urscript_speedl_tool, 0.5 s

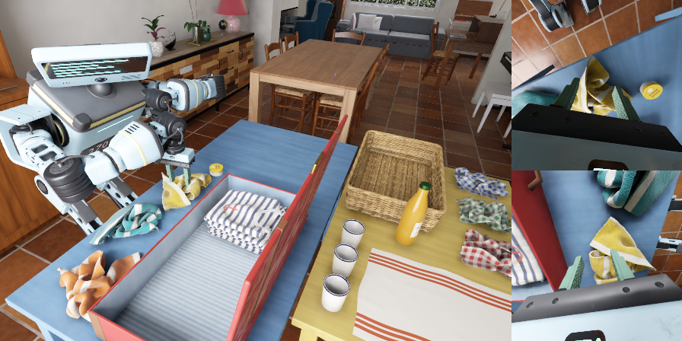R -233 623 898, 3 100 5, -96 2 28, 49. L -315 611 1061, 3 100 -1, 87 -2 49, 61. Base. Camera 740, 2 54 84, 100 -4 0

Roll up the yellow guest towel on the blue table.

speedl(in_tool([0.001, -0.006, 0.011, -0.02, 0.01, -0.01]), a=5) # right
rq_move(141) # right
speedl(in_tool([0.012, -0.012, 0.008, 0.02, 0.01, -0.14]), a=5) # left
rq_move(114) # left
set_base([0.000, 0.000, 0.000])
